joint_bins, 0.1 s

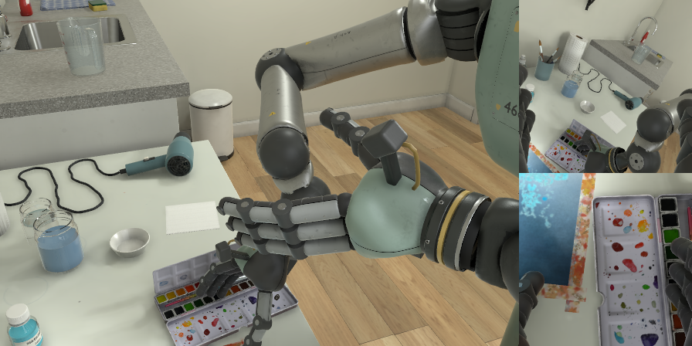R joints 62 41 -85 118 -71 -56 -128, 520 -138 36, 55 3 -84, 17 -98 8, 113, tips 0 -66 145, 23 64 147, 0 65 146, -23 64 146. L joints 29 51 -19 138 -38 -8 -170, 493 32 400, 48 -87 -7, -80 -47 37, 126, tips 0 76 145, 23 -74 147, 0 -74 147, -23 -74 147. Torso joints 680. Camera 647 400 630, -27 -82 -51, -95 32 0

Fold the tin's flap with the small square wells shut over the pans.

131 133 132 133 127 135 129 229 128 128 128 128 128 128 128 128 128 128 128 128 128 128 128 128 128 128 128 255 128 128 128 128 128 128 128 128 128 128 128 128 128
